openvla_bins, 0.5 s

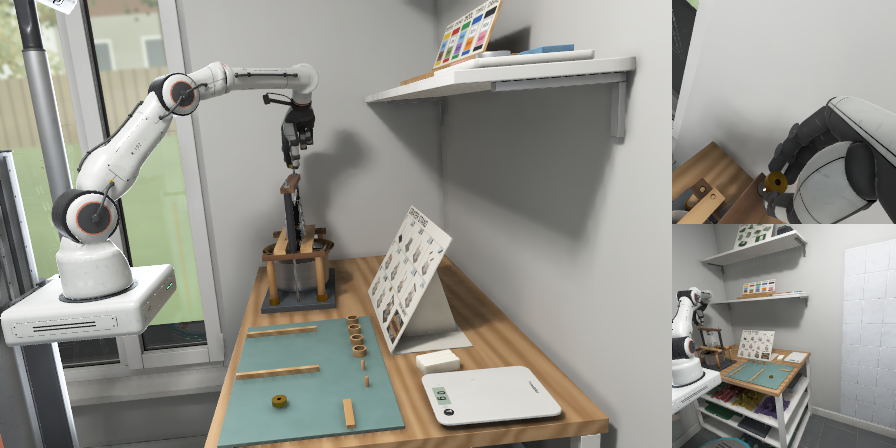R -139 -205 1677, 6 98 21, -27 -19 94, 20, tips 21 44 177, 34 87 178, 9 85 177, -14 61 79, -31 60 72. Base. Camera 554, -8 -97 -21

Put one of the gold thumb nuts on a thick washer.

127 132 131 128 128 129 10 128 124 129 129 130 129 128 130 129 128 128 128 128 128 128 128 128 128
